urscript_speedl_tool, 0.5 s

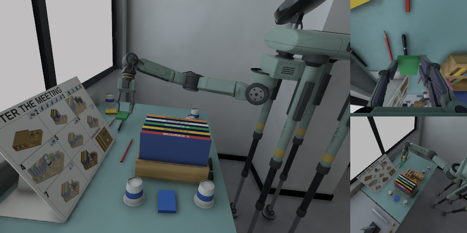R -209 410 935, -1 88 -47, 100 0 -3, 50. Base. Camera 1269, 4 41 91, 99 -10 0

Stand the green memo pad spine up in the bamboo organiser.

speedl(in_tool([0.000, 0.000, 0.000, 0.00, 0.00, 0.00]), a=5)
rq_move(161)
set_base([-0.092, 0.019, 0.000])
